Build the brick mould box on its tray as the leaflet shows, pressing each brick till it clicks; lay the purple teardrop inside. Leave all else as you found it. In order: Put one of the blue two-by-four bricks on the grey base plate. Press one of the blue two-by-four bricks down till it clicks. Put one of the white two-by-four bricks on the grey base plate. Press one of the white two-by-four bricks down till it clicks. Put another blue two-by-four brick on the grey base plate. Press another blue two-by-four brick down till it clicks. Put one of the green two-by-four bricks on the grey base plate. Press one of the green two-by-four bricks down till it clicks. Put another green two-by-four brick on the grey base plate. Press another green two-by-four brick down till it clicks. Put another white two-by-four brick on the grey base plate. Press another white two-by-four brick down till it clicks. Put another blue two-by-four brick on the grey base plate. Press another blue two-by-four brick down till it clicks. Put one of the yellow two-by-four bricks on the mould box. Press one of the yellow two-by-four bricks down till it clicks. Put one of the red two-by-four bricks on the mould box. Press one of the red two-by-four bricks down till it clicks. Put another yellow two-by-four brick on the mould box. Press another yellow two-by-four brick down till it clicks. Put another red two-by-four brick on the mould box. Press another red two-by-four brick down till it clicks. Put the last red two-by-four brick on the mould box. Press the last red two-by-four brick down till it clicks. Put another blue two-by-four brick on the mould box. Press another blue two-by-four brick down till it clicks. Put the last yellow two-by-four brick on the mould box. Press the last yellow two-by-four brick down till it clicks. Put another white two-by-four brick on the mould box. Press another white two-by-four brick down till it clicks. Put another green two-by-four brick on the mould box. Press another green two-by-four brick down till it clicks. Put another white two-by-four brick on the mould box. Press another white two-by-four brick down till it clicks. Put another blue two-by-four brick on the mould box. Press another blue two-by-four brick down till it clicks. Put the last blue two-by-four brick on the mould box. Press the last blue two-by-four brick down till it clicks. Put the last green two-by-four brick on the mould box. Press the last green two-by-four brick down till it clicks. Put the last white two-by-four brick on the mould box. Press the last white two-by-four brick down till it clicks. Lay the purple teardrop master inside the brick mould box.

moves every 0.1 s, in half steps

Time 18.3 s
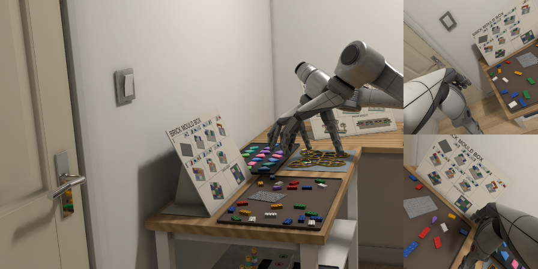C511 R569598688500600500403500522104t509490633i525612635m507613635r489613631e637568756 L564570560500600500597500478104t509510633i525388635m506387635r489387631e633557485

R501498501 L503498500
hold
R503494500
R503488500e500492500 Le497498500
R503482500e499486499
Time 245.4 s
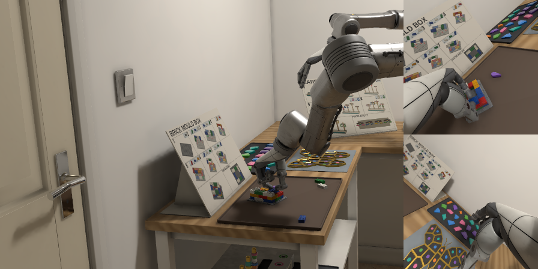C511 R607554755500600500403500522104t509490633i525612635m507613635r489613631e714501778 L548618637509600504578496438001t518462622i519436624m507453572r489455564e583520545

L500506494t500496499
L504504493t500496499
L506504492501500501500
L509504489504500504500
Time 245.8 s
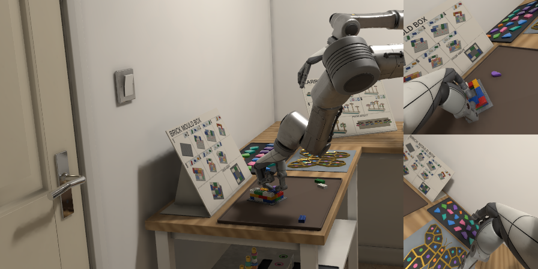C511 R607554755500600500403500522104t509490633i525612635m507613635r489613631e714501778 L548619636508600505578497438001t518462622i519436624m507453572r489455564e584521544

L509504489506500506500
hold
hold
hold
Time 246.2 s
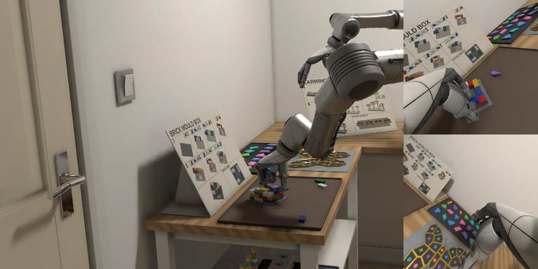C511 R607554755500600500403500522104t509490633i525612635m507613635r489613631e714501778 L549619636505600507578500438001t518462622i519436624m507453572r489455564e585524541

hold
L502502496
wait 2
Lt500498499i500502499
L502500496t500499500i500501500
Lt500501500i500499500
L502498496499500501500
L499492496493506507500t500502500i500498500
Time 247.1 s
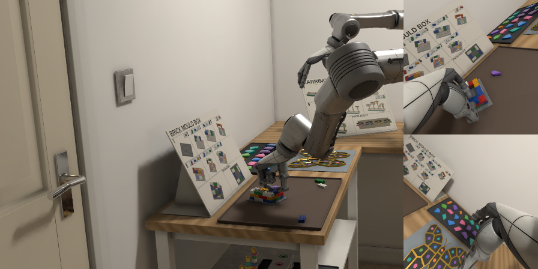C511 R607554755500600500403500522104t509490633i525612635m507613635r489613631e714501778 L548619635505600507578500438002t518462622i519435623m507453572r489455564e585524541

L497486497487512510500t500502500i500498500
L499488499488510508500t500503500i500498500m500500502r500501501
Lm500500505r500501504
L500498497m500500506r500501505
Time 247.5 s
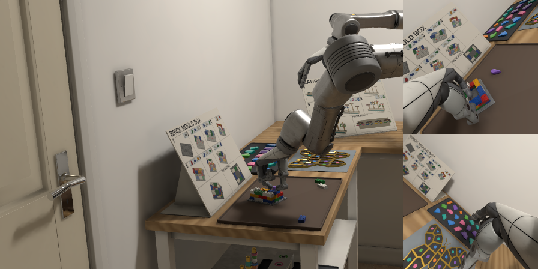C511 R607554755500600500403500522104t509490633i525612635m507613635r489613631e714501778 L548617635500600500574500433006t517465622i519433624m507453574r490456565e584520543

Li499499500m500500505r500501505
Lt500499500i499501500m500500504r500501504
Lt501496500i500505500
hold
